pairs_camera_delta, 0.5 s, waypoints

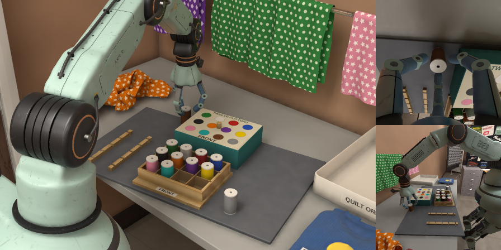R -5 -55 1596, 0 86 51, 53 43 -73, 42, tips 0 -29 146, 25 14 146, -25 14 146. Base. Camera 1603, 0 -86 -50

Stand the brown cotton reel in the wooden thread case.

position x=+0 y=+3 z=+2 rotation rx=+0.2 ry=+0.4 rz=+0.1 grip=-27 thumb thumb_x=+0 thumb_y=+9 thumb_z=+0 index index_x=-8 index_y=-5 index_z=+0 middle middle_x=+8 middle_y=-5 middle_z=+0 | base forward=+0 left=+0 turn_left=+0.0
